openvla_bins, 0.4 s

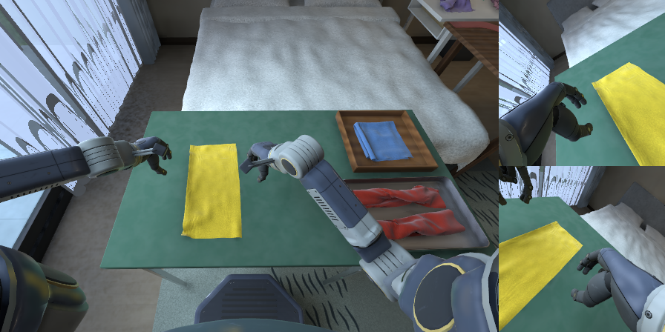R 21 15 662, -15 58 80, -33 -79 52, 40, tips 15 20 124, 24 74 126, 6 74 125, -10 41 66, -21 39 59. L -257 -7 677, 15 52 84, 7 84 -54, 40, tips 15 -19 124, 24 -74 125, 6 -74 125, -10 -40 66, -21 -40 59. Base. Head 0 57. Camera 1461, 0 -56 -83

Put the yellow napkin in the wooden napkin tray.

142 119 134 128 139 147 105 128 128 128 128 128 128 128 128 128 128 128 128 128 128 128 127 136 123 127 139 147 107 128 128 128 128 128 128 128 128 128 128 128 128 128 128 128 128 128 128 128 128
